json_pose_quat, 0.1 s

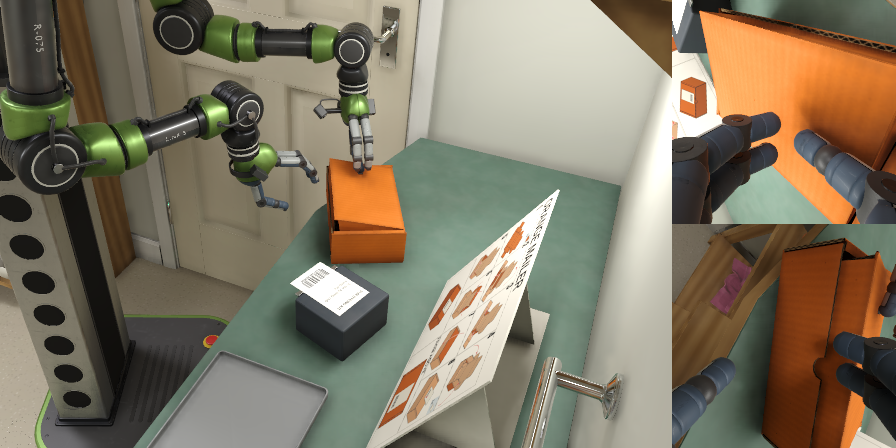R 389 -9 87, 66 24 -71, 67 24 71, 66, tips 0 -41 145, 12 40 147, -12 42 147. L 520 42 116, 12 -71 -70, -12 69 -72, 9, tips 0 15 147, 12 -11 147, -12 -11 147. Base. Camera 437 -1145 908, 2 78 -62, 100 -1 2
{"right": {"position": [0.389, -0.009, 0.087], "rotation": [0.219, 0.531, 0.757, 0.313], "gripper": 0.066, "thumb": [0.000, -0.041, 0.145], "index": [0.012, 0.040, 0.147], "middle": [-0.012, 0.042, 0.147]}, "left": {"position": [0.520, 0.042, 0.116], "rotation": [0.032, -0.077, 0.918, -0.388], "gripper": 0.009, "thumb": [0.000, 0.015, 0.147], "index": [0.012, -0.011, 0.147], "middle": [-0.012, -0.011, 0.147]}, "base": [0.000, 0.000, 0.000]}

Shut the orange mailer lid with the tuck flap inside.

{"right": {"position": [0.378, -0.021, 0.095], "gripper": 0.065, "thumb": [0.000, -0.042, 0.145], "middle": [-0.012, 0.041, 0.147]}, "left": {"position": [0.517, 0.037, 0.109], "rotation": [0.035, -0.083, 0.930, -0.357], "gripper": 0.011, "thumb": [0.000, 0.017, 0.146]}}
